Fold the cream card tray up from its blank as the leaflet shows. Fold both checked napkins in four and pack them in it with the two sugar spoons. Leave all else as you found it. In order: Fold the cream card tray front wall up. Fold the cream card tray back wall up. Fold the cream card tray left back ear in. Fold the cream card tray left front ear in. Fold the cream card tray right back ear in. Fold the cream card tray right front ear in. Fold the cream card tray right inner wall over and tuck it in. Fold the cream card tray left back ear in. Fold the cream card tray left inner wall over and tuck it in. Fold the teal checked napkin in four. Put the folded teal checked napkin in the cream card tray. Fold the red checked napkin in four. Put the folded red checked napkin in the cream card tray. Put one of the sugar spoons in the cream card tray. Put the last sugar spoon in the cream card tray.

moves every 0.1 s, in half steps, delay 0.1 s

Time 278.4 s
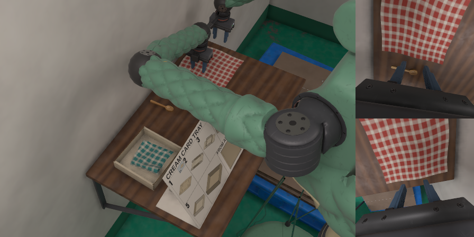C554 R559862625500600500412500548045e658732593 L532862576500600500588499452045e487749470

R500498497 L498498499
hold
hold
hold
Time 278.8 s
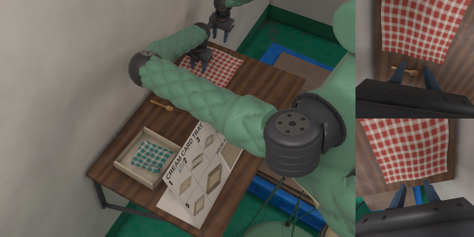C554 R559862625500600500412500548045e658732593 L532862576500600500588500452045e487750470

R499494494
hold
R501510498 L500512497
R502538501 L500538500
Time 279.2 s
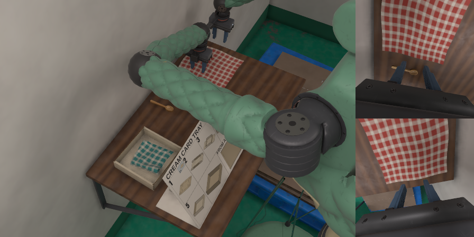C554 R558862625500600500412500548045e658733593 L531862576500600500588500452045e487750470

R502558501 L502560504
R502566501e455560484 L502566504e546556521
R500562503 L500562503e546550521
R499560502 L503560502e549556518
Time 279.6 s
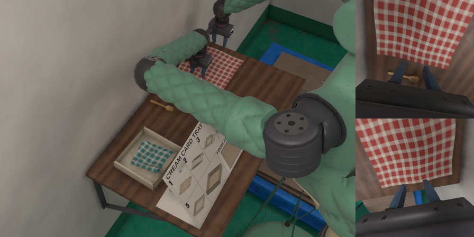C554 R558875626500600499412500548045e653741591 L532875577500600499588499452045e493759472

R503548500 L502548501e545550516
R502526497 L501528498
R501508498 L500510497
R500506497 L501508496
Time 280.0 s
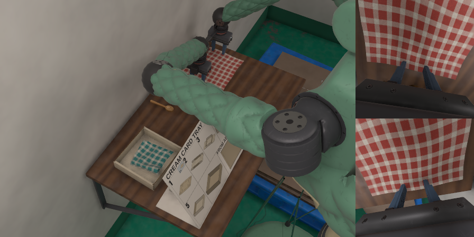C554 R559884627500600500412500548045e650747589 L532884578500600500588499452045e497764473

R500506497 L500508497
R501508498 L500508497
R501506498 L500506497
hold
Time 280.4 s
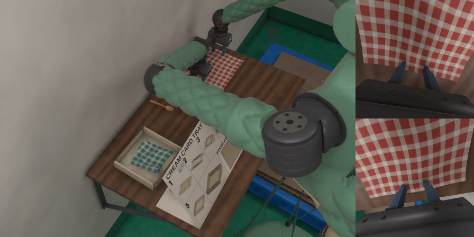C554 R559886627500600500412500548045e649748589 L532887578500600500588499452045e498766473

hold
hold
R501498496500498500497 L500498497500500500497
hold
L500498497500500500497
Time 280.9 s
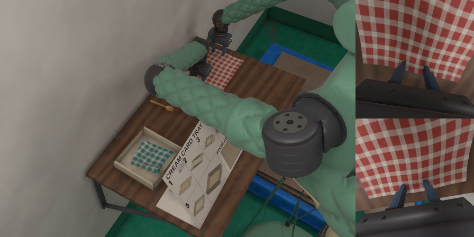C554 R559886627500600500412500547042e649749589 L532887578500600500588500452042e498766473

R500498497500500500497
L502498497500500500497
R501498496500502500497
L500498497500500500497
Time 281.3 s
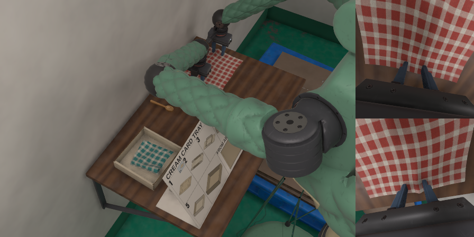C554 R558886627500600500412500547036e649749589 L532887578500600500588500452036e498766474

R501498496501500498497 L500498497
L501498496500500500497
R501498496500500500497
L500498497500500500497
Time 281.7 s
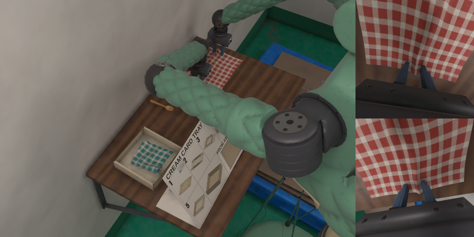C554 R558886627500600500412500548031e649749589 L532887578500600499588500452030e498766474

R502498497500500500497
L501498496501500498497
R502498497500500500497
L501498496500500500497
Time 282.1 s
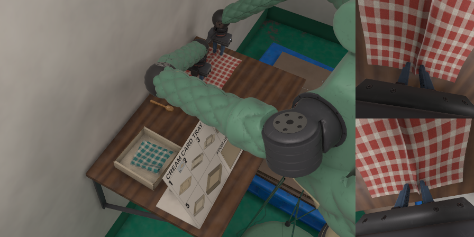C554 R558886627500600500412500548025e649749589 L532887578500600500588500452024e498766473

R501498496500500500497
L501498498500500500497
R501498496501500498497
L500498497500500500497
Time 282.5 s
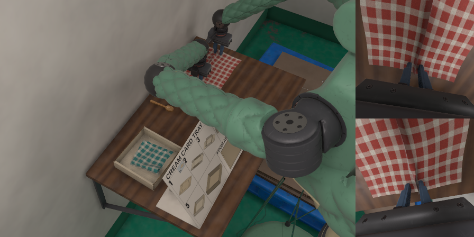C554 R558886627500600500412500548019e649749589 L532887578500600500588500452018e498766473

R501498496500500500497
L501498496500500500497
R502498497500500500497
L501498496500500500497
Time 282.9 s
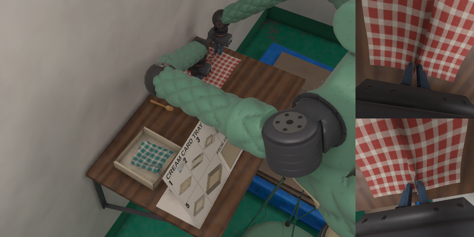C554 R558886627500600500412500548013e649749589 L532887578500600499588500452012e498766473

R501498498500500500497
L500498497500500500497
R501498496500500500497
hold
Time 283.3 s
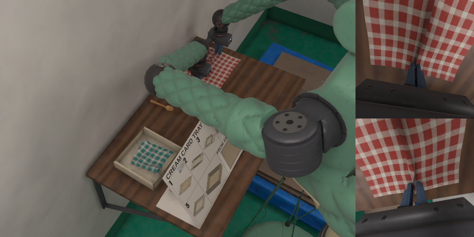C554 R558886627500600500412500548005e649749589 L532887578500600499588500452002e498766473

R502498497501500498497
hold
hold
hold
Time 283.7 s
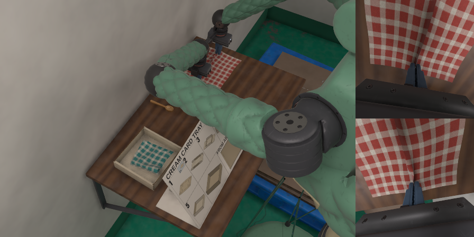C554 R558886627500600500412500548002e649749589 L532887578500600499588500452002e498766473

hold
R502498497500498500508
hold
hold
hold
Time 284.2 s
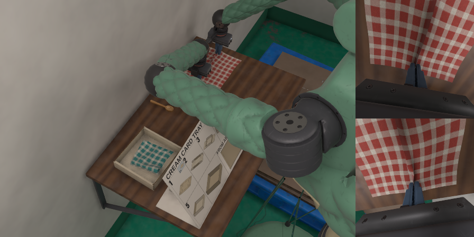C554 R558886627500600500412500547002e649749589 L532887578500600499588500452002e498766473

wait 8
R501494498500502500506 L501494496500502500497
R501488498 L501488496
R501478498 L500478497
R501470496 L500470497500500500506
R501462496 L501464496e504490508
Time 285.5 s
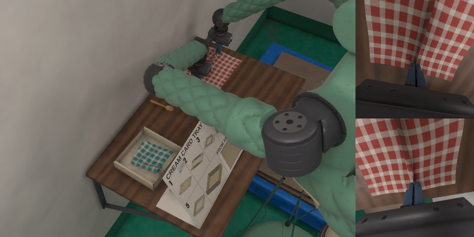C554 R559884627500600499412500548002e651747589 L532884578500600499588500452002e497764473

R501456496e490490500 L502458494e501486508
R501450496 L502450494e498484506
R502444494 L502444494e496482505
R505438494 L503440492e495480504
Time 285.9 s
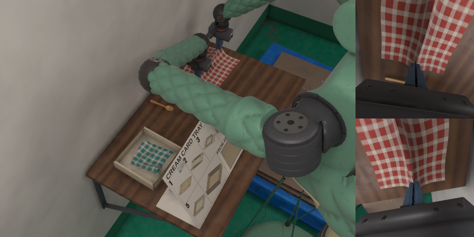C554 R559875626500600500412500548002e654740591 L532875577500600499588500452002e492757472

R503436492 L505436494500498500500e493476503
R496436495500492500500 L514438488500492500500e495478504
R488434499500484500500 L519436484500484500500e493478503
R488440496500480500500 L521442478500480500500e493480500
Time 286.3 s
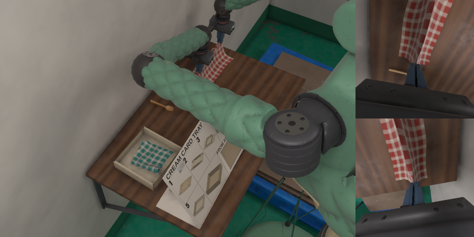C554 R559863626499600500410500545002e658731593 L534862576500600500589500455002e487749471

R488450489500480500500 L524450473500480500500e494486498
R491462479501478498500 L530462465498478499500e495492496
R494476471500478500500 L533476457500478500500e495498496
R497486463502480504500 L534488450500480503500e495502494
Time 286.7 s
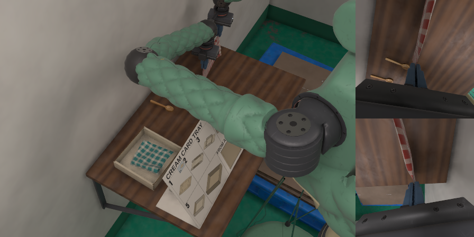C554 R556854623500600500405500530002e659727594 L540854570500600500595500470002e483744468

R499492457501480508500 L536494447503480507500e500502500
R500496453503480510500 L540496445500480510500
R498496452502480511500 L540496445502480511500
R498496452502478511500 L539496447502478511500
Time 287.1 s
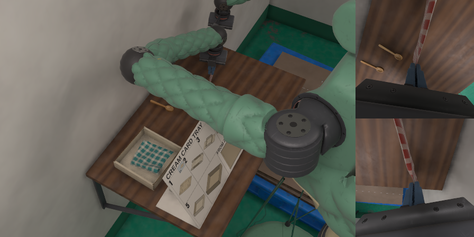C554 R556853615494600501401494516002e664726594 L548853559494600500599506485002e482742467

R498496454500478510500 L536498450500478510500e512506511
R500500456500478510500 L541500453500480510500e520508520
R503502462500480510500 L545502461500480510500e525512523
R511510471500480510500 L552510473499478509500
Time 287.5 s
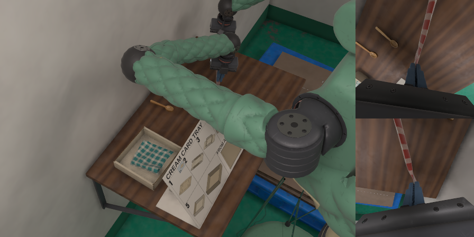C554 R556853606486599500401486500002e669727594 L556853550487599500599513500002e484742470

R520514482500480510500 L555516485497480510500
R530520492499488512500 L554520494499488512500
R537522500499496512500e530524497 L550524499499496512500
R540526502497500510500e528526496 L540524502500500510500
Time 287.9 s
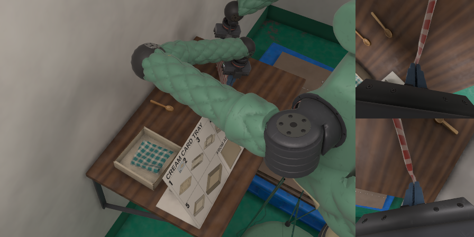C554 R561857603479598498403479489002e677730594 L567857548479598497597521511002e493747477

R537526500499500509500e524528495 L536526501500500510500
R534526500500500507500e521526495 L533528499500500507500
R533526499501500506500 L533528499499500504500
R534528500501500506500 L534526500499500504500
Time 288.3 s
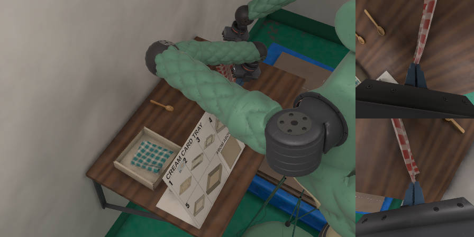C554 R568863604473596497404472489002e684733593 L575864548473596496596527511002e502752483

R532526501 L533526502
R534528500499500504500 L534528500501500506500e548528522
R534528500499500504500 L532528501e546524521
R534526500501500506500 L534526500499500504500
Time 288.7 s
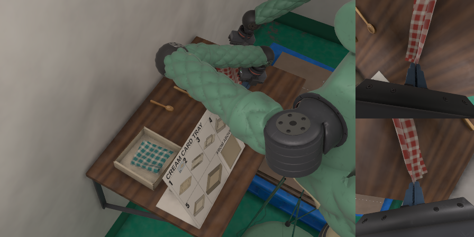C554 R576870605469595496405469489002e690736592 L582870549470595496595530511002e510756487

R533526499501500506500 L534528500499500504500
R534526500 L534528500
R532526501499500504500 L532526501502500504500
R533528499499500504500 L532528501501500506500
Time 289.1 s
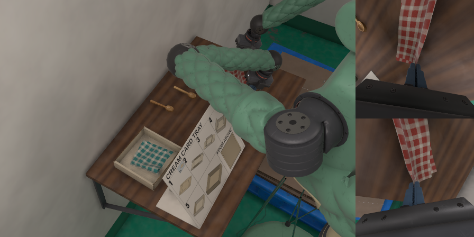C554 R583876606466594496407466489002e695740590 L589876550467594496594533511002e519762490

R533528499499500504500 L534528500e548548505
R536526499500500503500e506522495 L534528500499500504500e544562494
R533524499502500504500e504520495 L530526500499500504500e542554496
R518512498500500503500 L518514498
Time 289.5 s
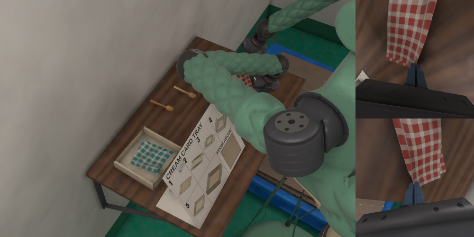C554 R590883607463593496408463489002e699743589 L596883551464593495593536511002e526771490

hold
L500498497
hold
R501496496500500500516 L500496497500500500516
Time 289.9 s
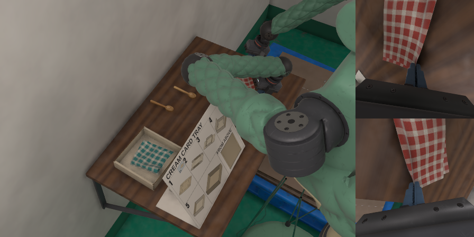C554 R591884607463593496408462489002e699743589 L598885551463593495592537511002e527772490

L502496497
R502494497 L504494498
R504492495 L504494498
R504492495 L502494497
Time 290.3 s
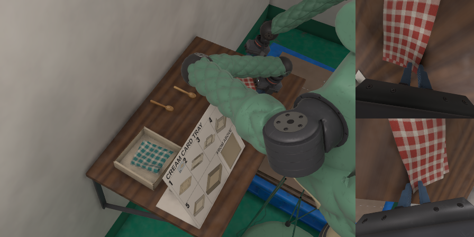C554 R592884607462593495408462489018e700743589 L598884551463593495592537511018e528772490

R504494495 L502494497
R504492498 L504492498
R511482498 L510484500
R518472498 L517474500
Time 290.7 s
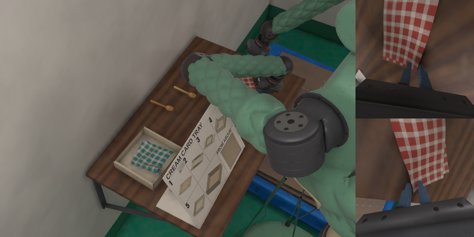C554 R593883607462593495408462489018e702742588 L599883551463593495592537511018e528771490

R521468498 L521468498
R514468498501500498500 L520468497
R478474504502500487500 L507474497501504498500
R436480506502500477500e402496523 L492478497502510497500
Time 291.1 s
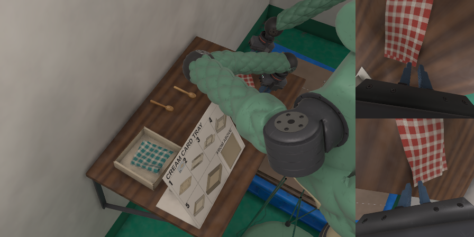C554 R596878608464593496407464489018e703739589 L603877551463593495592537510018e528769491

R412482505503500472500e376496524 L482482497502510494500
R411482507504500474500e373500519 L481482499502510494500
R424498502503500482500 L487482498502510494500
R434514496 L491480496502512494500
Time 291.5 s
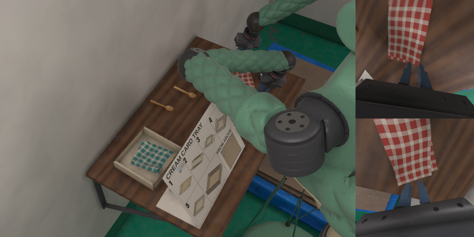C554 R579875610481598498402481489018e681737592 L600874552467594499594533504018e523765490

R445524495 L491480496501512496500
R447524494 L490480497501510496500
R464522496 L488482496501510496500e482484497
R482522494 L485482497502510494500
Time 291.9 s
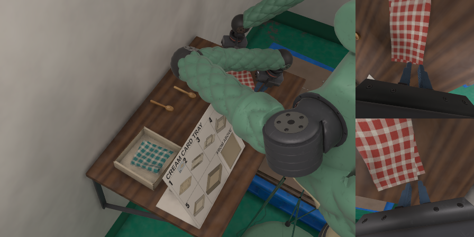C554 R567881609482598498402482489018e670743592 L598871551471596503595530496018e517762489

R496522495e469526495 L485480497502510494500
R498520496e472524494 L485480497502510494500
R498508499e479522495 L486482495501510496500
R502502497e486520495 L485482497501510496500
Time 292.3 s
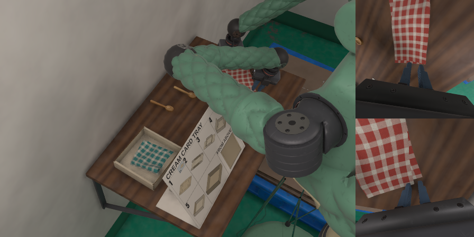C554 R565886609482598498402482489018e667745591 L595867551475597506596526489018e512758487

R498500496e484520495 L484488501501516496500
R491498496e479520495 L482492504502520494500
R486498495e476520495 L481496506500520493500
R486498495e476520495 L478496506499520494500
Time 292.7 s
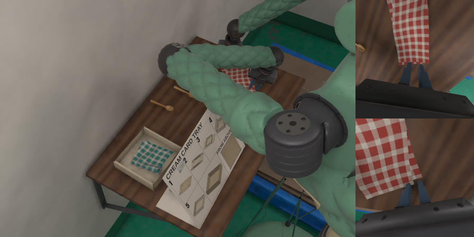C554 R564886609482598498402482489018e666745591 L591865552479597509595522478018e507755485

R486498495 L479496505501520496500
R488498496 L479494505501520496500
R492498497 L481496506501520496500
R498496496 L484494505502522494500
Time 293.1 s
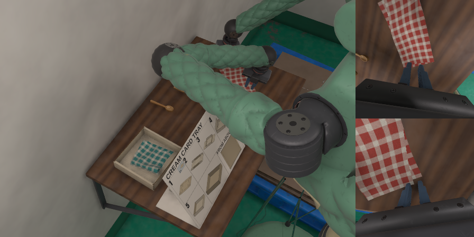C554 R562886609483598498402483489018e664746591 L587865554485598512591519464018e503753483

R498482496 L482494504502522494500
R502468497500502500500 L479496505501520496500
R519460494500516497500 L480496503501520496500
R538462488498530496500 L482494504501520496500
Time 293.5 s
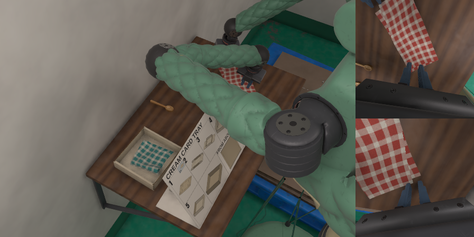C554 R562882609483598498402483491018e667742592 L583865556490598514585516450018e498751480

R548466485496536495500 L482494504501520496500e491490496
R549466486496536495500 L482494504502520494500
R551466488496538495500e528480503 L486496509502520494500
R549468486496538495500 L491500513499520494500
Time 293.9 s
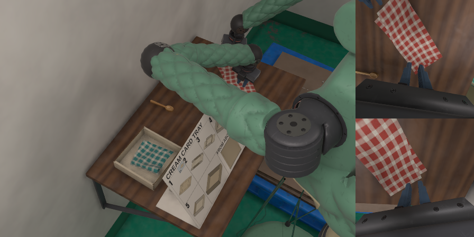C554 R572875607486599500402486517018e677736593 L579864557496599516577513438018e495749478

R547466487495538494500 L493498517499522494500
R549468486495536494500 L493498517499522494500
R549464486496536495500 L494498515499522494500
R546468484496536495500 L494498515499520494500
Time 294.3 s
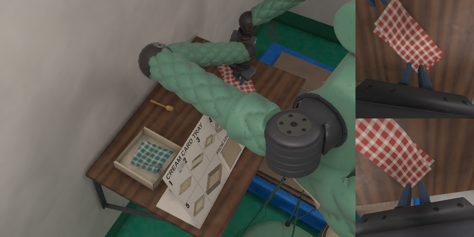C554 R582869604489599500411490544018e687731593 L577865561503599515567509426018e494748478

R532480476494536498500e520500497 L494498515499520494500
R518490469494534501500e508502499 L492498514499522494500
R510496465496532502500 L492500514499522494500
R510498465496532502500 L492500514499522494500
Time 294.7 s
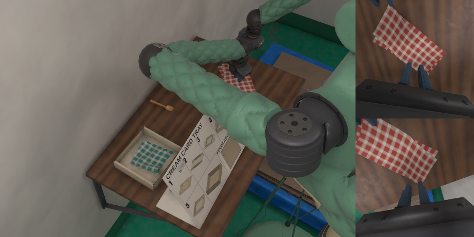C554 R588865600490599499425493565018e693730592 L576865565509599513555506417018e494749477

R511496464493534503500 L493498517499520494500e514510508
R513496465493534503500 L494498515499520494500
R513496462495534504500 L494496515499522494500
R511498464496532502500 L495498514499522494500
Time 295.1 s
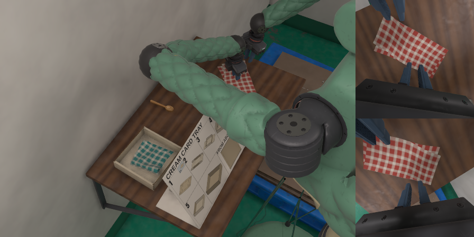C554 R591865593488599498444495582018e698732591 L574865569515598510541503409018e495750478

R510496463496532502500 L492498514499520494500
R511496464496534502500e504508498 L492498514499520494500
R511498464495534504500 L492498514499522494500
R509498464495532504500 L494498515500522493500
